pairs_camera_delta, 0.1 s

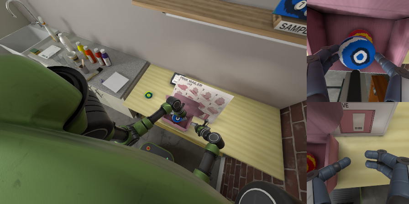R 371 186 843, 32 -7 95, 90 35 -28, 28, tips 0 -23 129, 12 22 131, -12 22 130. L 200 128 875, 4 40 91, 86 45 -24, 76, tips 0 45 145, 12 -47 147, -12 -49 146. Base. Camera 916, 0 -46 -89

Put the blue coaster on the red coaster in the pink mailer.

R: position x=+0 y=+0 z=+0 grip=+1 thumb thumb_x=+0 thumb_y=+0 thumb_z=+0 index index_x=+0 index_y=+0 index_z=+0 middle middle_x=+0 middle_y=+0 middle_z=+0 | L: position x=+8 y=+17 z=+37 rotation rx=+0.1 ry=+0.4 rz=+0.0 grip=-15 thumb thumb_x=+0 thumb_y=-16 thumb_z=-2 index index_x=+0 index_y=+15 index_z=-1 middle middle_x=+0 middle_y=+15 middle_z=+0 | base forward=+0 left=+0 turn_left=+0.0
